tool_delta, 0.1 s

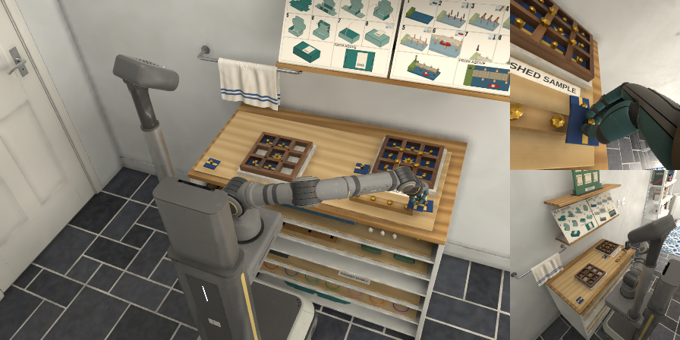R 427 1257 1121, 1 100 0, 81 -1 58, 7, tips 13 28 104, 17 49 105, 3 47 105. Base. Camera 1341, -7 68 73, 99 11 0

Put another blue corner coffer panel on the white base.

R568487497497500524493t500504499i500497499m500499499 B500500500
